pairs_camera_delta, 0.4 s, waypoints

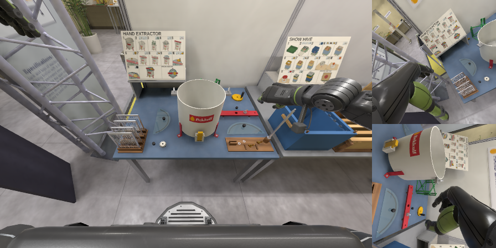R 351 -85 528, 38 11 92, -80 -46 38, 22, tips 15 21 125, 15 72 125, 7 43 74, -10 40 66, -21 39 60. L -362 -173 254, 0 64 77, 0 77 -64, 96, tips 15 12 123, 21 -106 124, 4 -106 125, -13 -107 122, -28 -104 102. Base. Camera 1396, 0 -64 -77

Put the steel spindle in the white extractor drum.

R: position x=+158 y=-9 z=+21 rotation rx=-3.0 ry=+12.4 rz=+17.6 grip=-1 thumb thumb_x=+0 thumb_y=+0 thumb_z=+0 index index_x=+0 index_y=+0 index_z=+0 middle middle_x=+0 middle_y=+0 middle_z=+0 little little_x=+0 little_y=+0 little_z=+0 | L: position x=+0 y=+0 z=+0 | base forward=+0 left=+0 turn_left=+0.0
